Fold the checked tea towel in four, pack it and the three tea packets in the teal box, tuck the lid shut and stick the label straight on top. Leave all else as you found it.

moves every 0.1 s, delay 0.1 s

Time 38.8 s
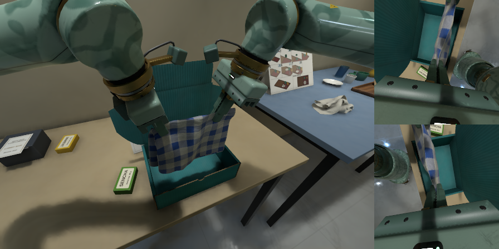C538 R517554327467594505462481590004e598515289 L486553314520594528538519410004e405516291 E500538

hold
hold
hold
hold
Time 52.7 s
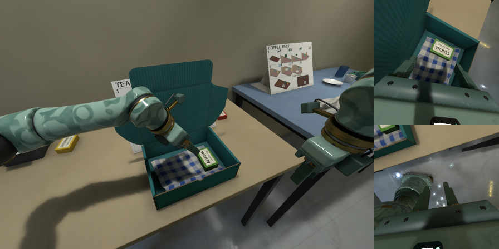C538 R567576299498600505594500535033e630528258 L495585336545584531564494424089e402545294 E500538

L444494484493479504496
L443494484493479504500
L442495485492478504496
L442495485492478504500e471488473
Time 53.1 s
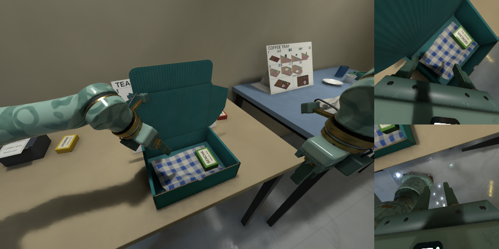C538 R567576299498600505594500535033e630528258 L470583329530589535585491449081e387540284 E500538

L444495487492479505500e473488473
L445497491493480505500e476491473
L446500497494481504500
L448503504495485503500
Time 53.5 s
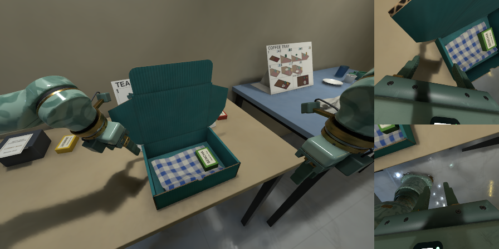C538 R567576299498600505594500535033e630528259 L447582326515593532597493477081e376537272 E500538

L450505510496490502497
L453507516497493502500
L454509520498494502500
L455509521498494502500
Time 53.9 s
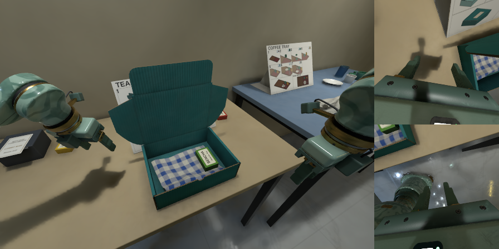C538 R567576299498600505594500535033e630528259 L426584332509595529599494489078e371538264 E500538

L455510521498493501500
L454510522498493501500
L455510522499493502500
L455509523499493502500
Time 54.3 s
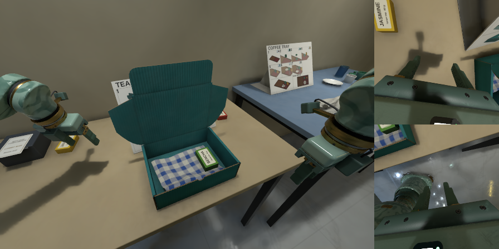C538 R567576299498600505594500535033e630528258 L407589341505596527600495500078e370540263 E500538

L455509523498493502500
L455510522498494502500
L455510522499494502500
L455509522499493502500
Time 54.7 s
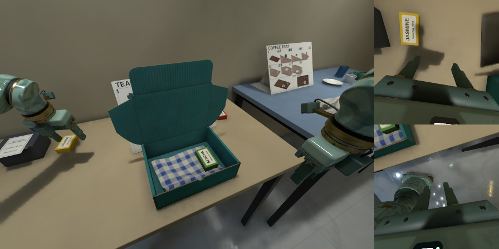C538 R567576299498600505594500535033e630528258 L387593351501597524600497509078e373541267 E500538

L455509523498493502500
L455509523498493502500
L459508522499494502500
L474505513500496502500
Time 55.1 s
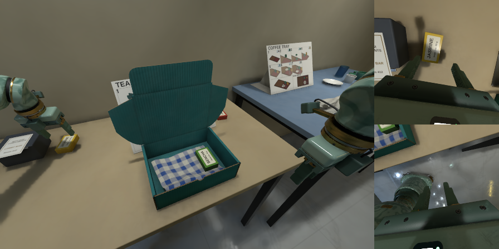C538 R567576299498600505594500535033e630528258 L368597361498598520598499519078e381542278 E500538

hold
hold
hold
hold
